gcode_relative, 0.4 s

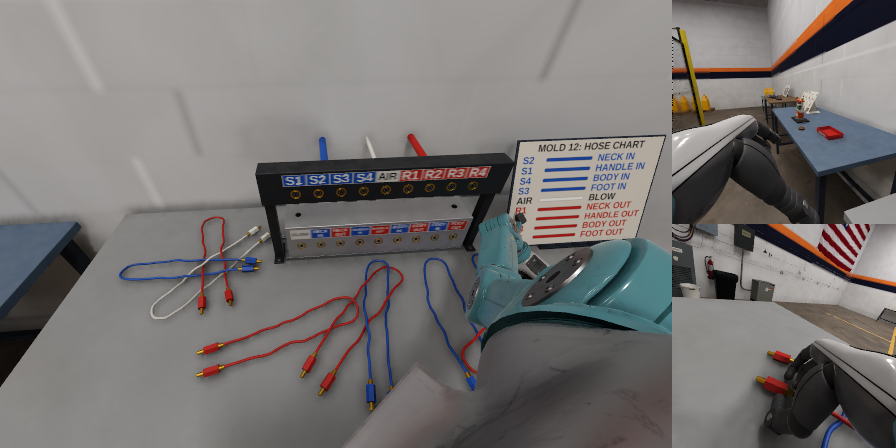R 80 -757 825, -13 -43 -89, -99 14 8, 14, tips 17 26 106, 17 68 107, 6 44 74. L 394 476 1064, 68 -21 -70, -52 -82 -25, 72, tips 15 12 123, 16 -106 124, 6 -44 74. Base. Head -42 42. Camera 105 -56 1450, 55 -50 -67, -67 -74 0

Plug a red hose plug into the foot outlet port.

T1 G91 G1 X-0.2 Y-1.6 Z-4.2
